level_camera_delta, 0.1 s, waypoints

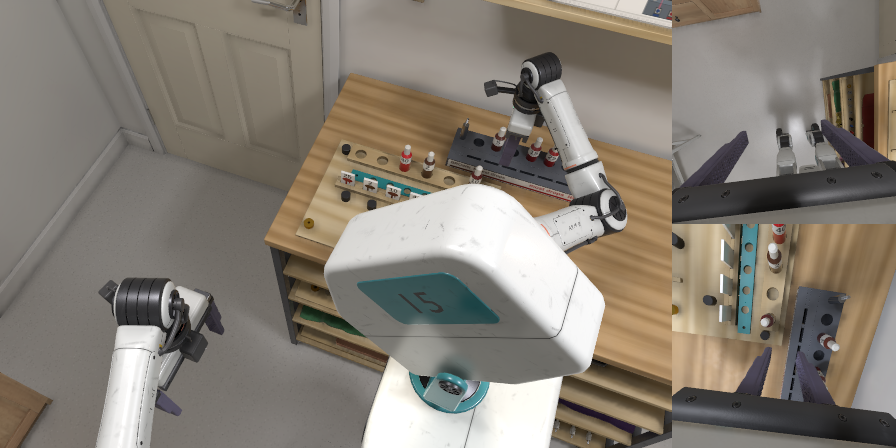R 406 1036 814, 1 100 0, 36 -1 93, 44. L -226 866 252, 0 100 0, 38 0 93, 128. Base. Camera 1172, 0 86 51, 100 0 0

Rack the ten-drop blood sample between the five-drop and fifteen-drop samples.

R457503484500499502500 L500500500 B500500500
